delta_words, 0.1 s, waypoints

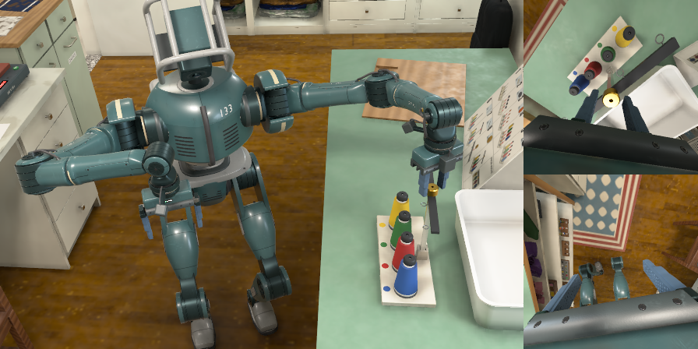R -277 958 991, 0 100 0, -96 0 -26, 110. L 342 909 1034, 1 100 1, 90 -1 44, 43. Base. Camera 1168, -4 63 77, 100 7 0

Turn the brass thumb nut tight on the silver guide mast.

R right 0 L down 1 ccw 32
